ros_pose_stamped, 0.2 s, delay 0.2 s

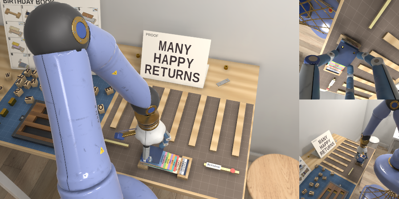R 369 13 67, 2 -1 -100, 100 0 2, 48, tips 0 -39 147, 23 18 150, -23 17 150. Base. Camera -57 -171 896, 58 24 -78, 30 -95 -7
pose: {position: {x: 0.3694, y: 0.0125, z: 0.0668}, orientation: {x: 0.706, y: 0.708, z: 0.005, w: 0.012}}
gripper: {position: 0.0484}
thumb: {thumb_x: 0.0000, thumb_y: -0.0388, thumb_z: 0.1467}
index: {index_x: 0.0233, index_y: 0.0175, index_z: 0.1498}
middle: {middle_x: -0.0227, middle_y: 0.0173, middle_z: 0.1499}
base: {forward: 0.0000, left: 0.0000, turn_left: 0.000}

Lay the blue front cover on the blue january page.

pose: {position: {x: 0.3695, y: 0.0134, z: 0.0578}, orientation: {x: 0.706, y: 0.708, z: 0.005, w: 0.013}}
gripper: {position: 0.0336}
thumb: {thumb_x: 0.0000, thumb_y: -0.0234, thumb_z: 0.1424}
index: {index_x: 0.0194, index_y: 0.0091, index_z: 0.1481}
middle: {middle_x: -0.0186, middle_y: 0.0089, middle_z: 0.1477}
base: {forward: -0.0001, left: 0.0000, turn_left: 0.000}
